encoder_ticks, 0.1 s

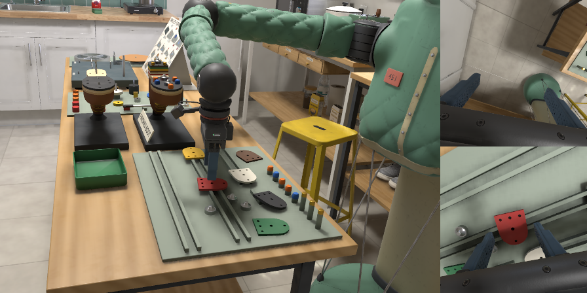R joints 96 32 -102 108 -88 80 94, 721 -32 863, 1 -1 -100, -33 -94 0, 68. L joints 4 110 11 114 114 -95 26, 564 563 1156, 0 0 -100, 0 -100 0, 110. Torso joints 568. Base. Camera 1142 788 1306, -44 -81 -39, -89 45 7
3146,2413,883,3272,1043,2955,3121,68,2093,3303,2172,3343,3349,973,2345,110,568,0,0,2048

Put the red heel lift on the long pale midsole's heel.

3143,2410,884,3272,1043,2952,3123,68,2093,3303,2172,3343,3349,973,2345,110,568,0,0,2048
